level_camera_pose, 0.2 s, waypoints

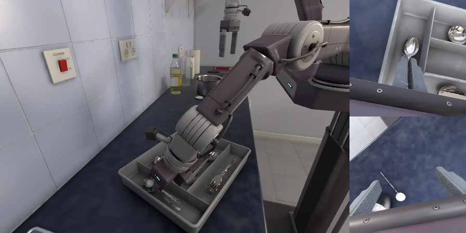R 259 123 950, 0 100 0, -65 0 -76, 110. L -56 398 373, -37 88 31, 63 -1 77, 5. Camera 441, -1 44 90, 100 3 0
R565531488500600500435500424110 L486600343463588531563499577005

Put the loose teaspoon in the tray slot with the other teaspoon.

L486602343463588531563500577000
